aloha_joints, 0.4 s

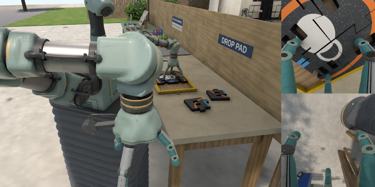R joints -9 124 18 110 -88 102 84, 363 -420 1157, 0 0 -100, 0 100 0, 142, tips 0 -82 147, 71 41 147, -71 41 147. L joints 84 105 -104 67 -105 86 46, 159 766 889, 0 0 -100, -35 94 0, 142, tips 0 79 146, 69 -40 146, -67 -39 146. Torso joints 377. Base. Camera 495 -722 1498, -34 83 -45, 93 37 -2
[1.459, 1.838, -1.807, 1.174, -1.836, 1.500, 0.801, 1.00, 0.000, 0.079, 0.146, 0.069, -0.040, 0.146, -0.067, -0.039, 0.146, -0.157, 2.160, 0.307, 1.913, -1.541, 1.784, 1.472, 1.00, 0.000, -0.082, 0.147, 0.071, 0.041, 0.147, -0.071, 0.041, 0.147, 0.377, 0.000, 0.000, 0.000]

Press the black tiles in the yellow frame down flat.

[1.457, 1.833, -1.824, 1.168, -1.826, 1.488, 0.804, 0.97, 0.000, 0.077, 0.147, 0.065, -0.039, 0.148, -0.068, -0.039, 0.147, -0.160, 2.164, 0.311, 1.913, -1.538, 1.784, 1.474, 1.00, 0.000, -0.082, 0.147, 0.071, 0.041, 0.147, -0.071, 0.041, 0.147, 0.376, 0.000, 0.000, 0.000]
